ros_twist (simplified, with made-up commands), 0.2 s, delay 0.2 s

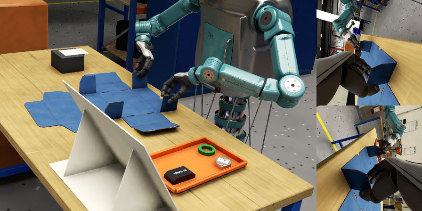R 442 -126 65, 55 14 -83, -6 99 13, 28, tips 15 25 124, 21 68 125, 4 69 125. L 450 136 65, 53 -19 -83, 13 98 -14, 28, tips 15 -25 125, 21 -68 125, 4 -68 126. Base. Camera 1393 1544 765, -49 -77 -40, -86 50 9

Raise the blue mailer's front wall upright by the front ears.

right_twist: {linear: {x: 0.000, y: 0.000, z: 0.000}, angular: {x: 0.00, y: 0.00, z: 0.00}}
right_gripper: {position: 0.022}
right_thumb: {thumb_x: -0.001, thumb_y: 0.022, thumb_z: 0.000}
right_index: {index_x: 0.000, index_y: -0.021, index_z: 0.000}
right_middle: {middle_x: 0.000, middle_y: -0.017, middle_z: 0.000}
left_twist: {linear: {x: 0.000, y: 0.000, z: 0.000}, angular: {x: 0.00, y: 0.00, z: 0.00}}
left_gripper: {position: 0.020}
left_thumb: {thumb_x: 0.001, thumb_y: -0.031, thumb_z: 0.000}
left_index: {index_x: 0.000, index_y: 0.023, index_z: 0.000}
left_middle: {middle_x: 0.000, middle_y: 0.030, middle_z: 0.000}
cmd_vel: {linear: {x: 0.000, y: 0.000}, angular: {z: 0.00}}
